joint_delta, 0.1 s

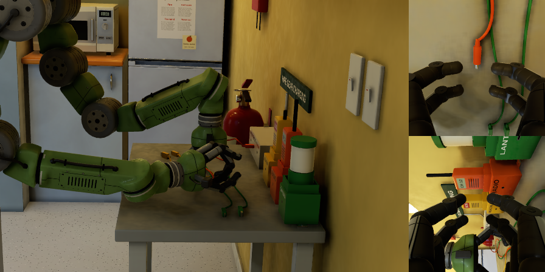R joints -3 -47 54 75 114 -32 81, 533 -64 115, 87 49 0, 0 0 -100, 28, tips 19 -22 146, 18 22 146, -18 22 147, -18 -22 147. L joints -16 9 19 89 70 -159 -98, 490 76 27, 0 0 -100, 100 -7 0, 35, tips 18 25 130, 18 -26 131, -18 -26 130, -18 26 131. Torso joints 735. Base. Camera 353 -1448 552, 8 96 -26, 100 -7 3

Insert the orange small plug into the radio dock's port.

R500500500500500500500499i500500500m500500500r500500500 L498519442514439569436494t500498500i500505500m500505500r500495500 B500500500
